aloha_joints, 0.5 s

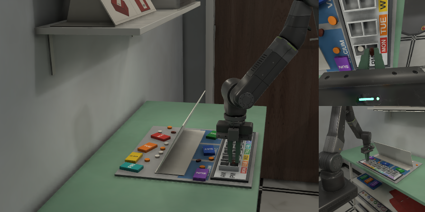R joints -23 35 104 0 41 -66, 456 98 53, 0 0 -100, -100 2 0, 10. Torso joints 441. Base. Camera 350 1448 645, 24 -93 -29, -97 -24 -3
[-0.403, 0.607, 1.823, 0.001, 0.708, -1.148, 0.09, 0.441, 0.000, 0.000, 0.000]

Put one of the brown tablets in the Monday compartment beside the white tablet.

[-0.405, 0.617, 1.830, 0.001, 0.693, -1.156, 0.08, 0.441, 0.000, 0.000, 0.000]
